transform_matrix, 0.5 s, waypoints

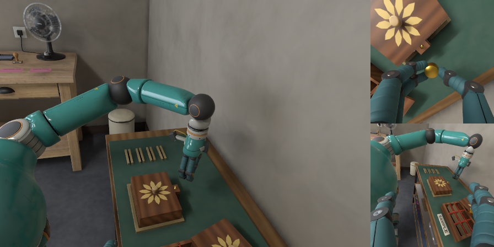R 244 -207 1121, 36 88 -29, 92 -28 28, 126, tips 0 -75 146, 12 74 147, -12 74 147. L 566 78 978, -1 1 -100, 71 70 0, 15, tips 0 17 145, 12 -16 146, -12 -14 146. Base. Camera 311 -433 1481, 34 80 -50, 94 -33 11
right matrix: -0.169 0.916 0.363 0.244 0.370 -0.283 0.885 -0.207 0.914 0.284 -0.291 1.121; gripper: 0.126; thumb: 0.000 -0.075 0.146; index: 0.012 0.074 0.147; middle: -0.012 0.074 0.147
left matrix: -0.702 0.712 -0.007 0.566 0.712 0.702 0.006 0.078 0.009 -0.001 -1.000 0.978; gripper: 0.015; thumb: 0.000 0.017 0.145; index: 0.012 -0.016 0.146; middle: -0.012 -0.014 0.146
base: 0.000 0.000 0.000

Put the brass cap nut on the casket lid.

right matrix: -0.169 0.916 0.364 0.243 0.370 -0.283 0.885 -0.207 0.914 0.284 -0.291 1.121
left matrix: -0.911 0.413 -0.006 0.543 0.413 0.911 0.004 0.080 0.007 0.001 -1.000 0.977; gripper: 0.000; thumb: 0.000 -0.003 0.136; index: 0.012 0.000 0.140; middle: -0.012 0.002 0.139
